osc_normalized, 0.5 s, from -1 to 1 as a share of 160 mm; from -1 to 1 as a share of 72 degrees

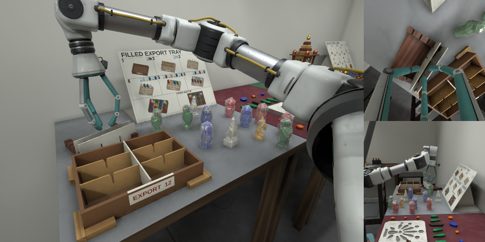R 691 -51 77, -15 1 -99, -99 7 15, 27, tips 0 -20 199, 17 10 199, -17 10 199. Base. Camera 197 229 320, 53 -74 -41, -81 -58 -1

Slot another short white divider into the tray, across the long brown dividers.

[-0.005, 0.000, -0.137, 0.000, 0.000, 0.000, 0.69, 0.000, 0.000, 0.000, 0.000, 0.000, 0.000, 0.000, 0.000, 0.000, 0.000, 0.000, 0.000]
